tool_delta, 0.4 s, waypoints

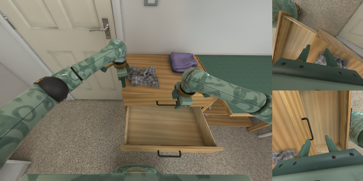R 217 473 292, 0 99 14, 0 14 -99, 50. L -79 443 415, 1 100 -1, -26 1 96, 49. Base. Head 0 52. Camera 1326, 0 78 62, 100 0 0

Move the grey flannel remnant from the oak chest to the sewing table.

R428378499493499500500 L457500514490500533500 B500500500 E500500
